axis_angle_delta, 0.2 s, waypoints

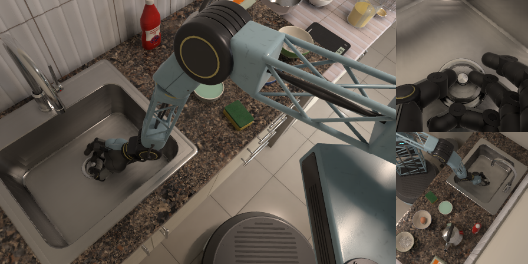R 329 756 771, -1 73 -68, 100 2 0, 16, tips 0 -20 176, 30 36 178, 0 19 180, -30 -25 119. Camera -54 491 1786, 46 -9 -88, 1 -99 11

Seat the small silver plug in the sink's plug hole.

position: 0.0 0.0 0.0; rotation: -0.40 -0.45 -0.80 0.1; gripper: 0.1; thumb: 0.0 0.4 -0.1; index: 0.0 0.0 0.0; middle: 0.0 -0.4 -0.1
